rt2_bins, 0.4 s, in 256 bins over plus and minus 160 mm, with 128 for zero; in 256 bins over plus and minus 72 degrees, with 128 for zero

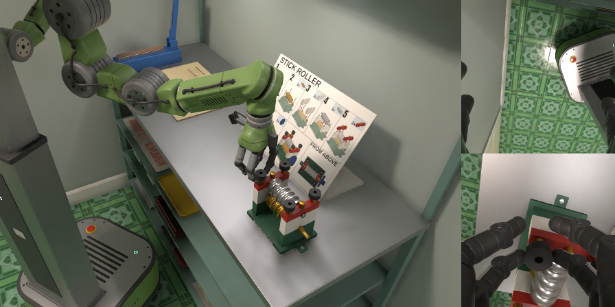R 137 -650 159, 0 0 -100, 97 -23 0, 20, tips 19 -18 146, 18 18 146, -18 21 147, -18 -20 147. L 418 256 161, 0 0 -100, -38 -92 0, 126, tips 18 74 147, 18 -74 147, -18 -74 147, -18 74 147. Base. Camera -535 -936 809, 68 36 -63, 48 -88 2

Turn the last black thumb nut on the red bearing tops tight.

0 136 120 128 128 128 40 216 128 128 128 128 128 128 128 126 128 128 129 127 128 128 128 128 128 128 0 128 128 128 128 128 128 128 128 128 128 128 128 128 128 128
